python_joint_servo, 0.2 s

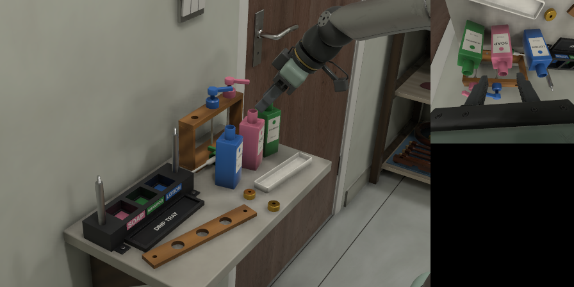R joints -3 1 -25 114 34 39 -58, 526 -113 166, 57 14 -81, -24 97 0, 50. Torso joints 379. Camera -46 937 742, 48 -72 -50, -83 -56 2
arm.servo_j([-0.047, 0.021, -0.434, 1.998, 0.593, 0.680, -1.010])
arm.gripper.move(0.050)
torso.move(0.379)

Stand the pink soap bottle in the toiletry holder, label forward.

arm.servo_j([-0.048, 0.049, -0.429, 2.001, 0.626, 0.657, -1.035])
